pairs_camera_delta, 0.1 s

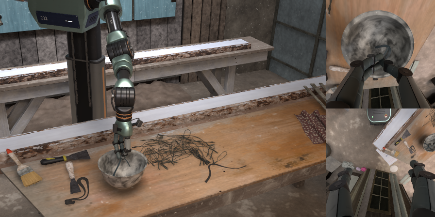R -659 -321 1457, -3 89 46, 94 17 -28, 126, tips 0 -75 146, 12 74 147, -12 74 147. L -154 176 1523, -7 93 35, 58 32 -75, 0, tips 0 4 146, 12 -2 147, -12 -4 147. Camera 987, 3 -89 -45

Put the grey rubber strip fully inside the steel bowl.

R: position x=+0 y=+0 z=+0 rotation rx=-0.1 ry=+0.0 rz=+0.0 | L: position x=-2 y=+39 z=+17 rotation rx=-3.6 ry=-0.1 rz=-1.1 thumb thumb_x=+0 thumb_y=-10 thumb_z=-5 index index_x=+0 index_y=+6 index_z=-3 middle middle_x=+0 middle_y=+7 middle_z=-3
